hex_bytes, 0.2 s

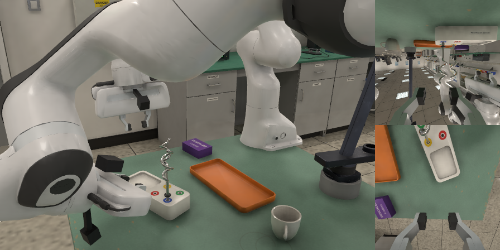R -141 309 827, 10 98 -17, -90 2 -44, 34. L -114 331 552, 61 39 69, -75 -1 67, 36. Camera 477, 0 35 94, 100 1 0

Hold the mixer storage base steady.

85B7FE8F984F8486439FF84C7FE8CE7466CE7B28B4
